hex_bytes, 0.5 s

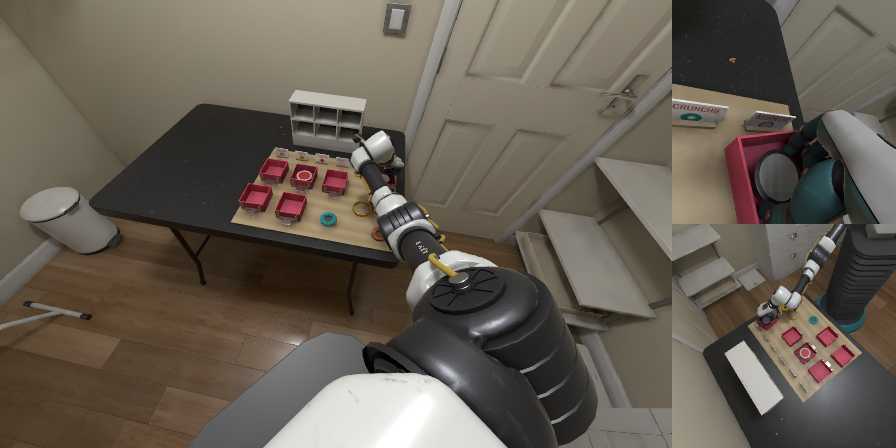R 211 610 698, 0 100 -1, 69 0 72, 34, tips 15 14 125, 15 80 125, 6 45 62, -10 43 56, -22 42 51. Base. Head -40 49. Camera 1387, 4 79 61, 100 -5 0

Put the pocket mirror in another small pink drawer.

7F67F7877800800800CE47ED8027F580D7FA800800800800800800800800800800800800800800800
